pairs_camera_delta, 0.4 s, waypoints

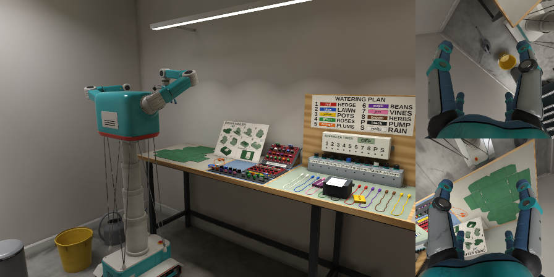R -306 -269 2216, 3 98 20, 35 -20 91, 126, tips 0 -73 123, 72 0 123, 0 72 123, -72 0 123. L -681 -221 2552, 3 98 20, 75 11 -66, 126, tips 0 73 123, 73 0 123, 0 -73 123, -73 0 123. Base. Camera 1454, -2 -98 -20

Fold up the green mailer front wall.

R: position x=+6 y=+1 z=+5 rotation rx=-0.3 ry=+0.0 rz=+0.3 | L: position x=+5 y=+1 z=+5 rotation rx=-0.3 ry=-0.1 rz=+0.4 | base forward=+42 left=-2 turn_left=+1.7
